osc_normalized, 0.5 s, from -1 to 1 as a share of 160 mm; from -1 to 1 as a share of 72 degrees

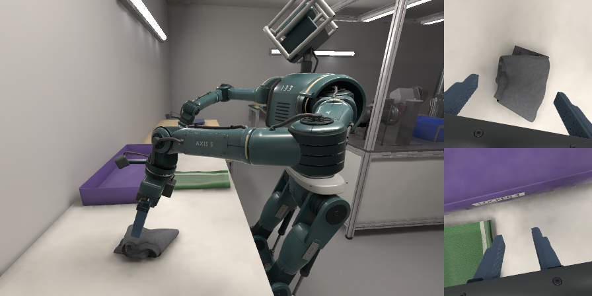R 536 -217 963, 41 0 -91, 0 -100 0, 40. L 563 309 952, 34 -3 -94, -10 -100 0, 110. Base. Camera 433 793 1276, -12 -95 -30, -99 12 1

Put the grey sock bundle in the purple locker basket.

[0.000, 0.000, 0.000, 0.000, 0.000, 0.000, 0.28, -0.012, -0.059, -0.308, 0.000, 0.000, 0.052, -0.99, 0.000, 0.000, 0.000]
